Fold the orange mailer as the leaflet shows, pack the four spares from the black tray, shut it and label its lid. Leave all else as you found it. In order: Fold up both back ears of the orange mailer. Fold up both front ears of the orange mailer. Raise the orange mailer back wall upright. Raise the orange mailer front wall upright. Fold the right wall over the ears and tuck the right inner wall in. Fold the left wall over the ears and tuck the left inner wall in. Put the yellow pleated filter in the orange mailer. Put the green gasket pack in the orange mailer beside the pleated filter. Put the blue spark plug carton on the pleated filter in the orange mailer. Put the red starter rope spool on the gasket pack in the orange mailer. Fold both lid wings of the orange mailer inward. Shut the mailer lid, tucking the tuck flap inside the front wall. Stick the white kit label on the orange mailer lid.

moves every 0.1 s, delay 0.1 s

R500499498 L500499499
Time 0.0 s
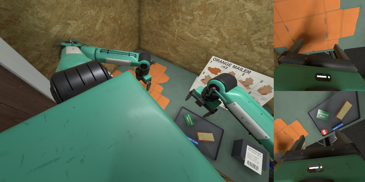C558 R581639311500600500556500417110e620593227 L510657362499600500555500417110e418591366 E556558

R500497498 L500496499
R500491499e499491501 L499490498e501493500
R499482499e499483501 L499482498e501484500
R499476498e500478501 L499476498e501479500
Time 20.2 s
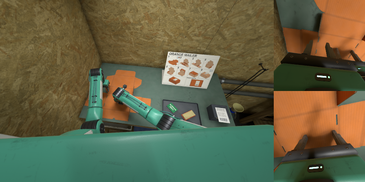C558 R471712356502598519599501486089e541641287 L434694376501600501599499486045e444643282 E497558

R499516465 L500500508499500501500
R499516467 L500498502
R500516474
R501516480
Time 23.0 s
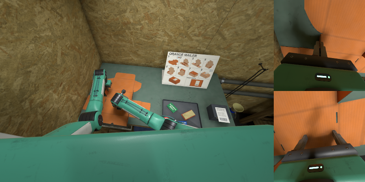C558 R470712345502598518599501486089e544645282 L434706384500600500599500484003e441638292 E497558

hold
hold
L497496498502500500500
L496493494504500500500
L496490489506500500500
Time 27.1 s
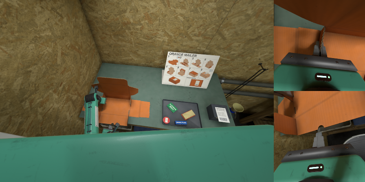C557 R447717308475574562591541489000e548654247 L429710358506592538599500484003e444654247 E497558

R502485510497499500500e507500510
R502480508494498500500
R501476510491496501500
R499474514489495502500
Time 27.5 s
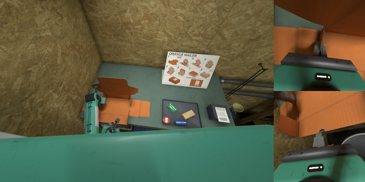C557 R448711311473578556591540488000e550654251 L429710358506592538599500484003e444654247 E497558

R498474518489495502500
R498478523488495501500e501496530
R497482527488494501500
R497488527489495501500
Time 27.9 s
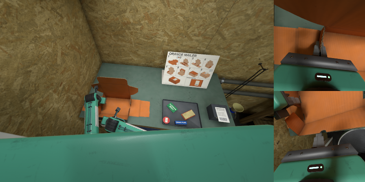C557 R448700318467586539591540489000e552653260 L429710358506592538599501484003e444654247 E497558

R497492525491496501500
R498496520494497501500
R499497515496498501500
R499499509
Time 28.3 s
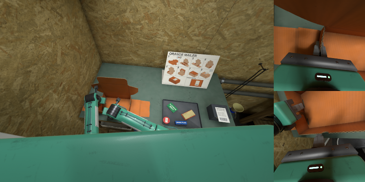C558 R447697326463589526591541489000e550650270 L429710358506592538599500484003e444654247 E497558

hold
hold
hold
R500500503 L500513497
R500500505 L500515498
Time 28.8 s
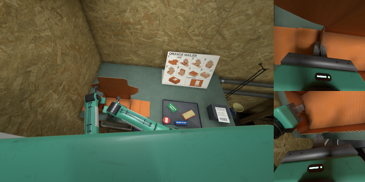C557 R447697328463589525591541489000e550650272 L429710358506592538599500484003e444654247 E497558

R500500506500499500500 L499514499501500499500
R500500507 L499510499503500499500
L500509499506500499500e503500491
L501509499508501498500e503500487
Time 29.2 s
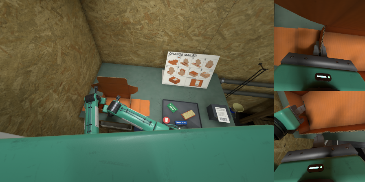C557 R447697330462589524591541490000e550649273 L429711359505591540599501485003e444654247 E497558

L501509498509502498500
L501509497509502498500
L502509497508501498500
L502510496507501498500
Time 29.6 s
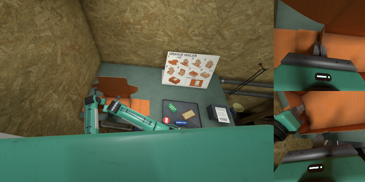C558 R447697329462589524591541490000e549649273 L428710359506588546599500485003e445654244 E497558

hold
hold
L502511495504501499500
hold
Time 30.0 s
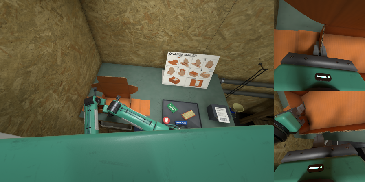C558 R447697329462589524591541490000e549649273 L429710359507587549599500485003e445654243 E497558

hold
R511500499501500499500
R523500494501499499500 L502511495
R534500488501498500500e536505492
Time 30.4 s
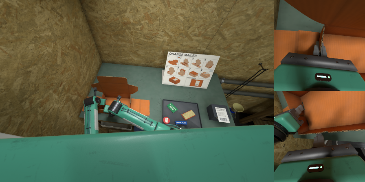C558 R450697329463590524591540490000e551650272 L429710359507587549599501485003e445654242 E497558

R542500484e544505490 L501511496
R551501487500499499500
R558502490499499498500 L501510497
R562502493498499497500
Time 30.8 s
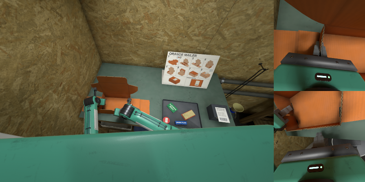C558 R469697323463590524591540492000e569651267 L428710360507587550599501485003e444655242 E497558

R562503493498499497500e554491491 L500510498
R562502495498500497500e555487491
R562503495e553484490
R560504496499499498500 L499509499
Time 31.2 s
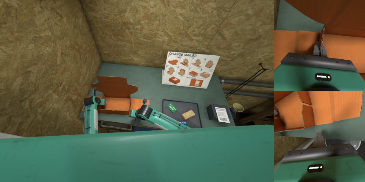C558 R497698321466592521593536492000e592648262 L428710360507586550599500485003e444655243 E497558

R558506499499499499500 L499509499502500498500
R557507502499500501500 L499508499502500496500
R553508507 L498507499502500494500
R541509519500500501500 L498507499502500493500
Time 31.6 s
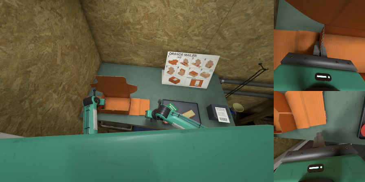C558 R523701321466592520593536492000e614639257 L428710360510586550599497485003e443655243 E497558

R526510531500500501500 L498506499502499493500
R512508540 L498506499502499495500
R502507541e489500527 L499506499502500496500
R492505535 L499506499502500497500
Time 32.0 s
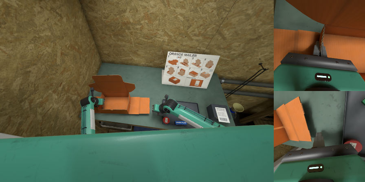C558 R533705335464591520592538492000e620634261 L427710359517585549598489485003e441655243 E497558

R486502526 L499506499502500497500
R481494514
R479485505501500500510 L500506499502499500500
R479475501 L500506499502499503500
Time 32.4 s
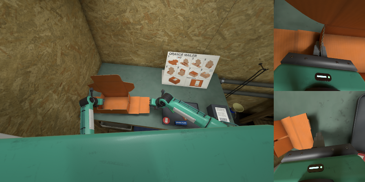C558 R528704344465591520592537492000e614636270 L428710359519585549598487484003e440655243 E497558

R479468501500500500530 L502507499502500504500
R476467501501501501500 L504508499502500505500
R475470502503501502535 L504510499502500505500
R475477501505502504500 L504510499502501504500
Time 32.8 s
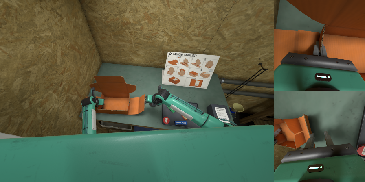C558 R519692345464591522592538492046e610636273 L427710360510586550599496486003e442655243 E497558

R475483502507503505526 L503511499502501504500
R473490502506503506500
R471495502505502506507e485509498
R476498501504502504500e487507499
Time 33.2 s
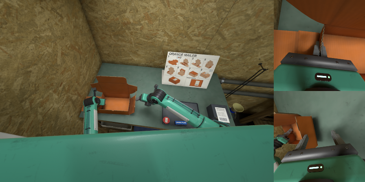C557 R508685347458585531588546492089e605640273 L427710360507586551599501486003e444655242 E497558

R482500501503501503500
R489501501
R495501500
R498500500500500500500
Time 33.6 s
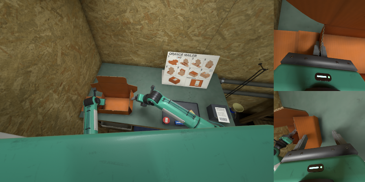C557 R502685347455582535586550493089e601642273 L428710360507586551599501486003e444655242 E497558

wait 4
R499500500
R498501501
hold
hold
